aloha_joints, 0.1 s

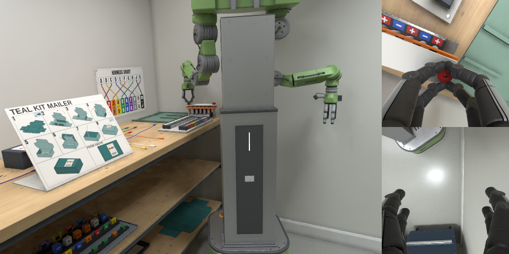R joints 98 -46 69 75 138 122 67, 40 -479 37, 0 0 -100, 89 -46 0, 126, tips 18 -74 147, 18 74 147, -18 74 147, -18 -74 147. L joints 19 -11 62 58 54 -141 -53, 480 335 111, 0 0 -100, -3 100 0, 0, tips 19 4 146, 18 -5 147, -18 -3 146, -18 4 147. Torso joints 812. Base. Camera -1508 200 370, 97 6 -22, 5 -100 -5
[0.331, -0.191, 1.081, 1.020, 0.949, -2.457, -0.919, 0.00, 0.019, 0.004, 0.146, 0.018, -0.005, 0.147, -0.018, -0.003, 0.146, -0.018, 0.004, 0.147, 1.714, -0.802, 1.201, 1.316, 2.408, 2.126, 1.177, 1.00, 0.018, -0.074, 0.147, 0.018, 0.074, 0.147, -0.018, 0.074, 0.147, -0.018, -0.074, 0.147, 0.812, 0.000, 0.000, 0.000]

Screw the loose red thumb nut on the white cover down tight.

[0.333, -0.160, 1.009, 1.086, 0.988, -2.508, -1.361, 0.00, 0.018, -0.004, 0.141, 0.018, 0.011, 0.138, -0.018, 0.011, 0.139, -0.018, -0.011, 0.139, 1.714, -0.803, 1.201, 1.317, 2.408, 2.126, 1.178, 1.00, 0.018, -0.074, 0.147, 0.018, 0.074, 0.147, -0.018, 0.074, 0.147, -0.018, -0.074, 0.147, 0.812, 0.000, 0.000, 0.000]
